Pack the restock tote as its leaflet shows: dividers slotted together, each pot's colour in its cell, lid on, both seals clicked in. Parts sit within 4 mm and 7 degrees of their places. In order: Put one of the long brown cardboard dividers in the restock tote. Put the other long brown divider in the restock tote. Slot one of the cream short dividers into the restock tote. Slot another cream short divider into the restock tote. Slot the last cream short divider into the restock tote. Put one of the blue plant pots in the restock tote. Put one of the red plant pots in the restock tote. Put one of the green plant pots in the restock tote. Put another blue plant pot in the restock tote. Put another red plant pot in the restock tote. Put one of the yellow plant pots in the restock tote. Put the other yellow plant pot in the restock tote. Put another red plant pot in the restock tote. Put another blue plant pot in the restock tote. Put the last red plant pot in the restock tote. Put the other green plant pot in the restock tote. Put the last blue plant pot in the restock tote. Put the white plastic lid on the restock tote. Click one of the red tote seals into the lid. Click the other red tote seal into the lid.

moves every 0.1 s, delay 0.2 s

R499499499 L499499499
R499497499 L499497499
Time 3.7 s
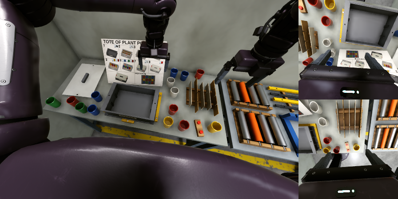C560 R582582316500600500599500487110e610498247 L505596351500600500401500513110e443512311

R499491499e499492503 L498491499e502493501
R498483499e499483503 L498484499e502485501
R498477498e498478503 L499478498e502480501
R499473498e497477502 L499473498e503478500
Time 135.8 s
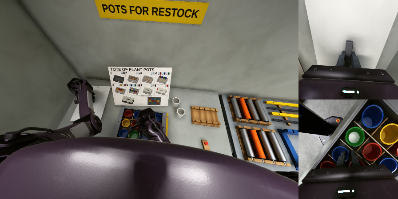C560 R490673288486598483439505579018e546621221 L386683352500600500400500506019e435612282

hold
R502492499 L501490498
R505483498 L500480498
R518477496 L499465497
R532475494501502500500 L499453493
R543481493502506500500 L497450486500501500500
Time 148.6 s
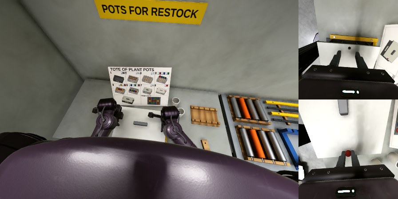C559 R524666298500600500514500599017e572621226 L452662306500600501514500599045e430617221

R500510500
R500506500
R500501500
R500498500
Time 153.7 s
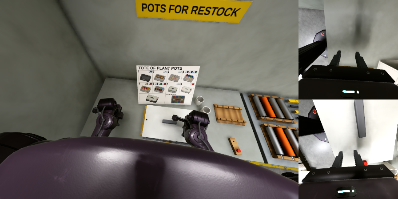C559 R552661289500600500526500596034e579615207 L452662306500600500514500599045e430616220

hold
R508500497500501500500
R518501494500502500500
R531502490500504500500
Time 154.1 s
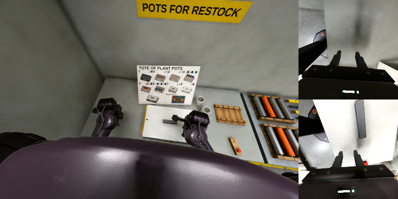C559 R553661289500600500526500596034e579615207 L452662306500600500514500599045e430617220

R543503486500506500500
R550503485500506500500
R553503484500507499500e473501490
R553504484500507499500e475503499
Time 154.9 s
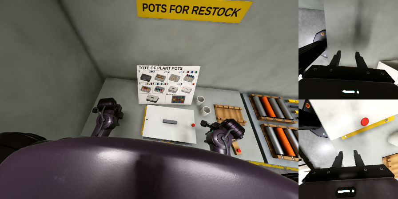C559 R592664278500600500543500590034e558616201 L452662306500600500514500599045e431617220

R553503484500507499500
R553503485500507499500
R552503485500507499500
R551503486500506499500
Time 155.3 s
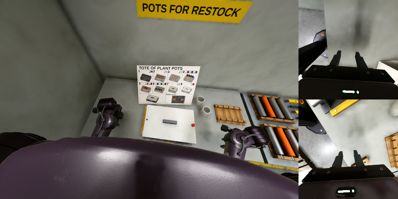C559 R612665272499600500551500586034e556619208 L452662306500600500514500599045e430617220

R549502486500506499500
R537501490500505499500
R523501493500503500500
R510500496
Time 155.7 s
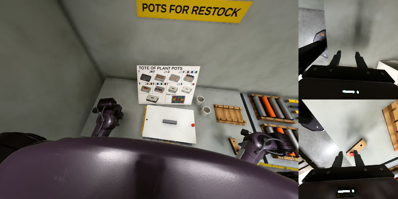C559 R634667265500600500559500581034e562622220 L452662306500600500514500599045e430617220

hold
hold
hold
hold
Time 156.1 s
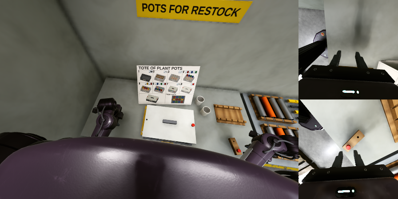C559 R640668263499600500561500579034e565622223 L452662306500600500514500599045e430616220

R499506500500501499500
R499515501
R499526501
R499532500500500499466
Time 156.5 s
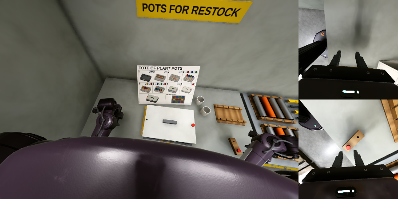C559 R640669264500600500561500579034e564622224 L452662306500600500514500599045e430617220

R499524500
R499511499
hold
hold
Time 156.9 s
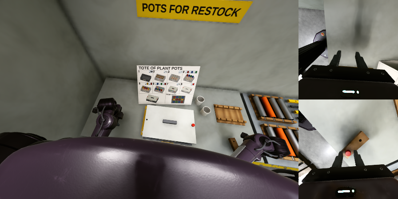C560 R640680264500600500562500579034e560622231 L452662306500600500514500599045e430616220

hold
hold
hold
hold
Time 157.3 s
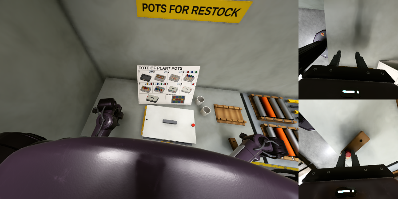C559 R640681264501600500562500579017e559622231 L452662306500600500514500599045e430616220

hold
R499491499
R498481500
R495469501
R489459502
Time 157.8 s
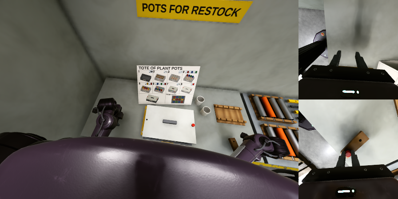C560 R640679264501600500562500579017e560622230 L452662306500600500514500599045e430616220

R480455505e506496471
R470459508500499501500
R462467511500497501500
R456475514500494501500
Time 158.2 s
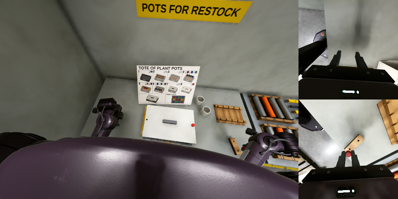C559 R634662266501600500562499579017e562621219 L452662306500600500514500599045e430617220

R452484515500493501500
R450490515500493501500e497494479
R449495515501494501500e500493480
R450498515501494501500
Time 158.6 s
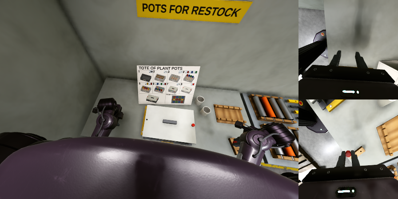C559 R614652272501600499554500584017e562619208 L452662306500600500514500599045e430617220

R450500516500494500500
R450500516500495500500
R450500516501495501500
R450499516501495501500
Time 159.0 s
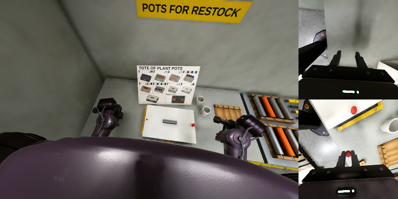C559 R592651279501600499547500588017e564616200 L452662306500600500514500599045e430617220

R450500516501495501500e520500508
R450501516501494501500e520503515
R450502516500494500500e515505521
R450503517500495500500e510507526
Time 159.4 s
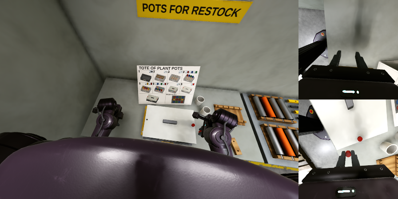C559 R570651286500600500540500592017e571614200 L452662306500600500514500599045e431616220

R450504517501495501500e504508529
R450504517501495501500
R450503517500495500500
R450503517500495500500
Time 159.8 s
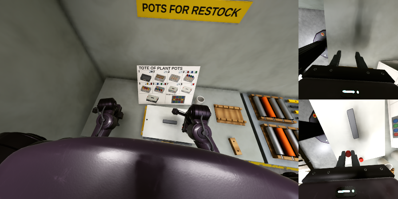C559 R548653293500600500532500595017e577617210 L452662306500600500514500599045e430617220

R450504517501494501500
R450504517501494501500
R450503517501495501500
R450503517501495501500
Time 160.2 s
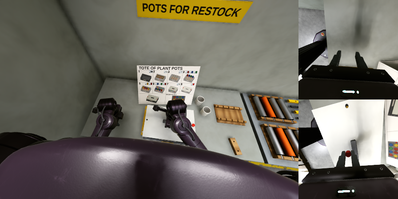C560 R527655300500600500524500597017e573621225 L452662306500600500514500599045e430616220

R451503516500495500500
R455503514500495500500
R467502511501496501500
R479501506
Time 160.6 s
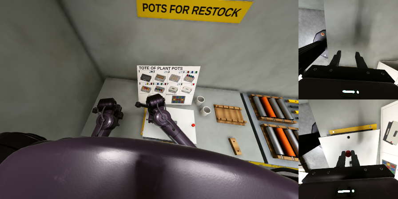C560 R505657307501600499517500599017e561622238 L452662306500600500514500599045e431616220

R491500502
R499499500500499500500
hold
hold
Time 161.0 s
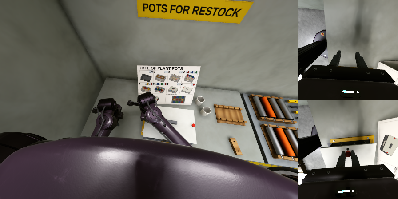C560 R497657310500600500514500599017e555621243 L453662306500600500514500599045e431616220

hold
hold
R501500499
R502500498
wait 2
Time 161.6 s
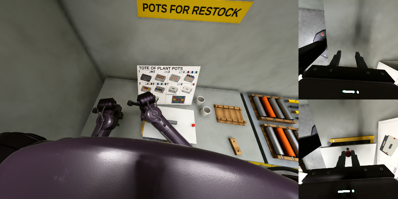C560 R497657310500600500513500599017e554621244 L453662306500600500514500599045e431616220

hold
R500505499
R499511498500500501500
R500514498
R501514499
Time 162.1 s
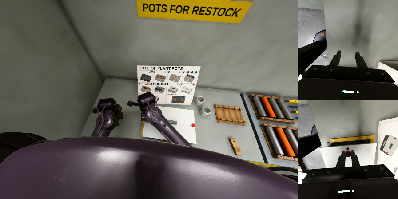C560 R497658310500600500513500599017e554621243 L452662306500600500514500599045e431616220

R501514499
R500514499
R500513499
R501514499
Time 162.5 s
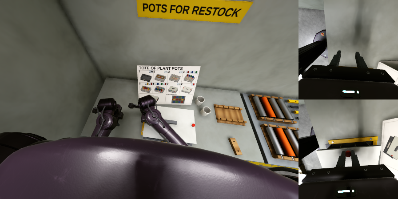C560 R497665310500600500513500599017e554622241 L453662306500600500514500599045e431616220

R501515498
R501514498
R501511498
R501506498
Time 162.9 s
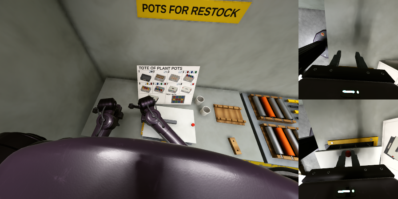C559 R497666311499600501513499599017e553622242 L452662306500600501514499599045e431617221

R501502498
R501498498
hold
hold
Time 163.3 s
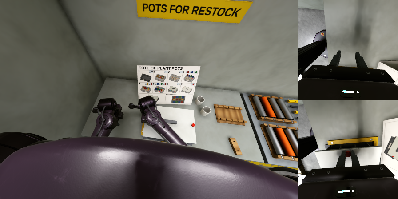C559 R497666310499600500513500599017e553622241 L453662306500600500514500599045e431617220

hold
hold
hold
R501499499500500500517
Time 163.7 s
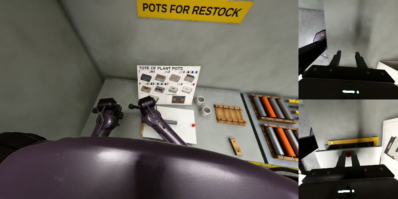C560 R497666310500600500513500599017e554622240 L453662305500600500514500599045e431616219

hold
hold
hold
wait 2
R501498499
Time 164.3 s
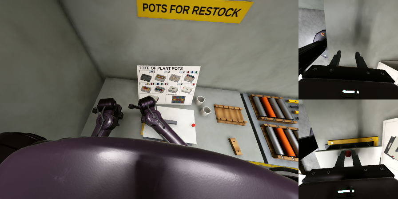C560 R497666310500600500513500599030e554622240 L453662306500600500514500599045e431616220

R503492498
R508485497
R522480493e516501498
R537479488
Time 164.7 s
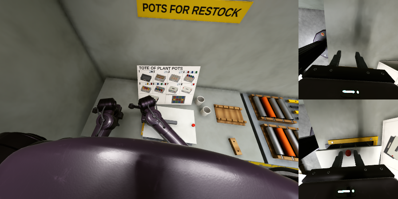C560 R498664310500600500513500599034e554622241 L453662306500600500514500599045e431616220

R547484485
R552490485
R553495485
R553497485
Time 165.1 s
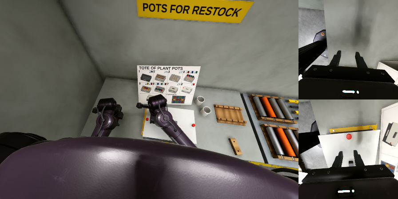C560 R512656305499600501513500599034e564622235 L453662306500600500514500599045e431616220

R553499485
R552500485e511493468
R552500485
R553500485
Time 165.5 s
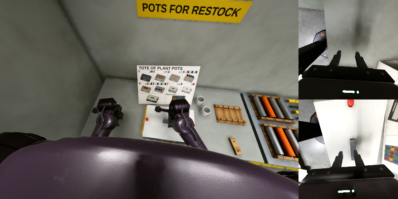C559 R535654299499600500513500599034e571620220 L452662306500600500514500599045e431616220

R553501485
R552501485
R552500485
R552500485e484499491
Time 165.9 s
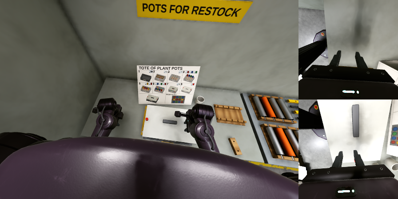C559 R558655293499600500513500599034e570617207 L452662306500600500514500599045e430616220

R551501485e485501498
R548501486e485502503
R537501489e489502506
R523501493e494502505
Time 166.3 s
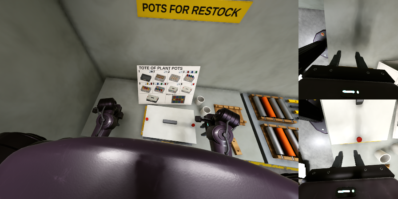C559 R581654287499600501513500599034e562617202 L452662306500600500514500599045e431617220

R511500496e498501503
Re501500501
hold
hold
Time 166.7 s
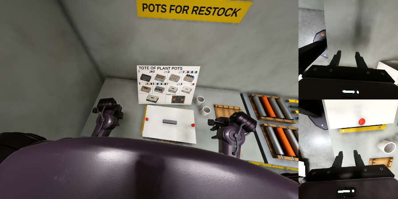C559 R592655284499600500513500599034e558618204 L452662306500600500514500599045e430617220

hold
hold
R499500500
hold
R499500500
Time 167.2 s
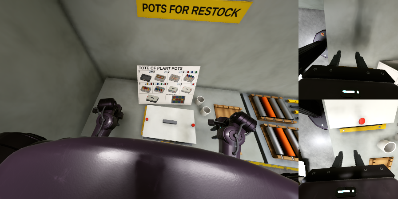C559 R592655284500600500513500599034e558618204 L452662306500600500514500599045e430617220

hold
hold
hold
hold
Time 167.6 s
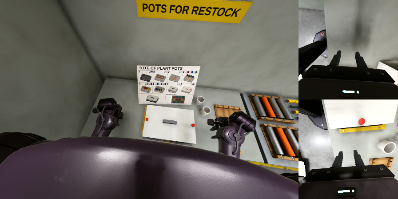C559 R592655284500600500513500599034e558618204 L452662306500600500514500599045e430617220

hold
hold
hold
hold
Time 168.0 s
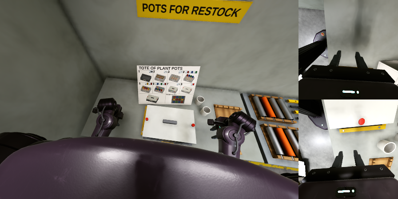C559 R592655284500600500513500599034e558618204 L452662306500600500514500599045e430617220

done
